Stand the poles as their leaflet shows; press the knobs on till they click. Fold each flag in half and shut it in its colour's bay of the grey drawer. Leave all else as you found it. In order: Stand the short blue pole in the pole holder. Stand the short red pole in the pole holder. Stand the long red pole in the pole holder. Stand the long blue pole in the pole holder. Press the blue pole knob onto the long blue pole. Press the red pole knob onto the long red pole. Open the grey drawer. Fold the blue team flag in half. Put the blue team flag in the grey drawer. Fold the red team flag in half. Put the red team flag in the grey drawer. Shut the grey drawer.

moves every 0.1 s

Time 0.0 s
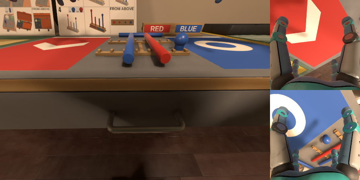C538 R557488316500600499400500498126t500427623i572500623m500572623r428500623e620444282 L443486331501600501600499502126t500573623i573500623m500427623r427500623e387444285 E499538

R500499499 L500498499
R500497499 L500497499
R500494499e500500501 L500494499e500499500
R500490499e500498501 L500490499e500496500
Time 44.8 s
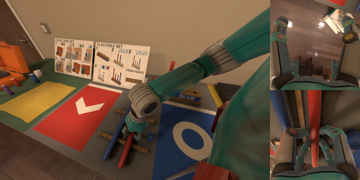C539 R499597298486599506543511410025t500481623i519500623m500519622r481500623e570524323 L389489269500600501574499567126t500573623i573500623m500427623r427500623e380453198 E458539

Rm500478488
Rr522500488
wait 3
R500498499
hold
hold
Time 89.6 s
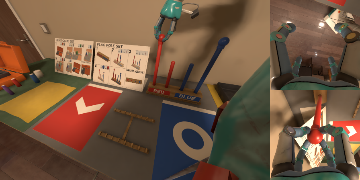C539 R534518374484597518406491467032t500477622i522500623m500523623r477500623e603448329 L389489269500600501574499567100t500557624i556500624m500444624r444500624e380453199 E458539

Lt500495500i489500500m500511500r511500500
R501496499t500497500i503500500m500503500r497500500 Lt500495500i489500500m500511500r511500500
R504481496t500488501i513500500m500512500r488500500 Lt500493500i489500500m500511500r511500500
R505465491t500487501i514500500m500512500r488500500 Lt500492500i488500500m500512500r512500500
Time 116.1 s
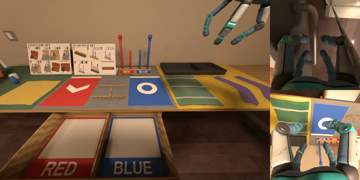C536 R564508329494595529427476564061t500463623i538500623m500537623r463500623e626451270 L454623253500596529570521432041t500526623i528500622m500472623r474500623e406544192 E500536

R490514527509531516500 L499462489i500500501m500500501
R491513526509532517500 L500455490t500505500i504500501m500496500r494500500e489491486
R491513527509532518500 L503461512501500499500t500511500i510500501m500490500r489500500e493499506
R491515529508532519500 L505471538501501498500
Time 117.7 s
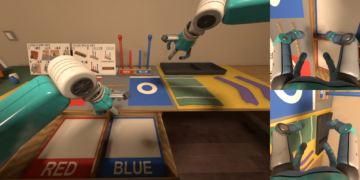C536 R552529370502569572569447549061t500463623i538500623m500537623r463500623e607483286 L477566320513586549567529432062t500538623i537500623m500463623r463500623e419544244 E500536

R500498499 L520465547510498503500
L520465547510497503500
L521464546510497503500e524478539
L521464545510497503500e523474538
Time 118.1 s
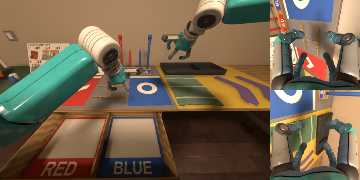C536 R552529370502569572569447549061t500463623i538500623m500537623r463500623e607483286 L486550341507578562568542439062t500538623i537500623m500463623r463500623e430536261 E500536

L521463546509497503500
L520463545508497502500
L519464543507497501500
L517467540506497501500
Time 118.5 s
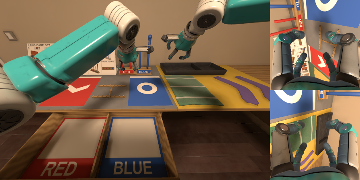C536 R552529370502569572569447549061t500463623i538500623m500537623r463500623e607483286 L495536360501571570569550448062t500538623i537500623m500463623r463500623e441523275 E500536

L514471536504497500500
L511477529
L506486515
L501494504
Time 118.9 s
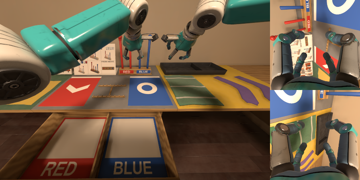C536 R552529370502569572569447549061t500463623i538500623m500537623r463500623e607483286 L498528371500570571570551450062t500538623i537500623m500463623r463500623e449511282 E500536

hold
hold
hold
L500499499
R500499499 L500500499
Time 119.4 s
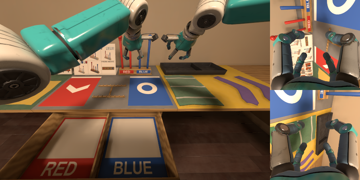C536 R552529370502569572569447549061t500463623i538500623m500537623r463500623e607483286 L498528371500570572570551450062t500538623i537500623m500463623r463500623e449511283 E500536

R500503499e499512499 L500503499e498503502
R500508499e499525497 L500508499e498508502
R500514499e498533497 L500513499e500515501
R500517499e498535497 L500517499e501519500
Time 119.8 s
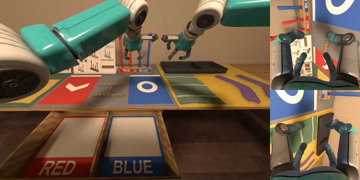C536 R552529370502569572569447549061t500463623i538500623m500537623r463500623e606487285 L499528371500570572570551450062t500538623i537500623m500463623r463500623e449509283 E500536

R500521499e497538496 L500522499e500522499
R500523499e497538496 L500524499e500522499
R500523499e497535497 L500523499e500522499
R500520499e498531497 L500520499e500521500
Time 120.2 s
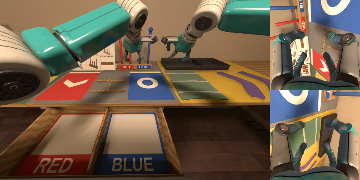C536 R552531370502569572569447549061t500463623i538500623m500537623r463500623e605494283 L498530371500570572570551450062t500538623i537500623m500463623r463500623e449510283 E500536

R500519499e498529498 L500518499e500520500
R500517499e498527498 L500517499e500520500
R500517499e498527499 L500516499e500520501
R500518499e498528499 L500518499e500521501
